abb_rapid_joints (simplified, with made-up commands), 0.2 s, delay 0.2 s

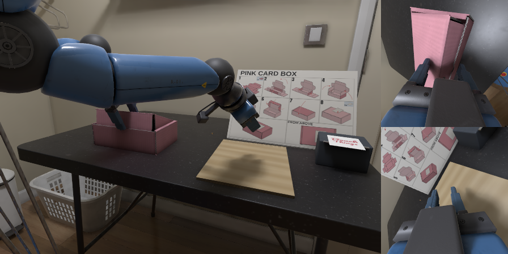R joints 32 -12 103 18 -37 15, 489 -423 121, 78 -27 -56, -58 -65 -49, 32. L joints -47 0 101 -22 -81 -42, 431 -45 110, 49 1 -87, -87 -1 -49, 71. Torso joints 717. Base. Camera -118 -476 259, 90 35 -26, 36 -93 1
T_ROB_R: MoveAbsJ [32.1,-12.4,103.2,18.0,-37.1,14.7], v10, fine, tool0;
T_ROB_R: g_MoveTo 32.3;
T_ROB_L: MoveAbsJ [-47.5,0.1,101.2,-21.9,-81.4,-42.2], v10, fine, tool0;
T_ROB_L: g_MoveTo 70.7;
Set_torso [717.3];
Set_base [0.0,0.0,0.0];

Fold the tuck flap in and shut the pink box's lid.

T_ROB_R: MoveAbsJ [48.4,1.9,89.0,32.6,-49.4,17.1], v400, fine, tool0;
T_ROB_L: MoveAbsJ [-44.9,2.6,98.2,-14.3,-86.5,-45.3], v200, fine, tool0;
T_ROB_L: g_MoveTo 70.4;
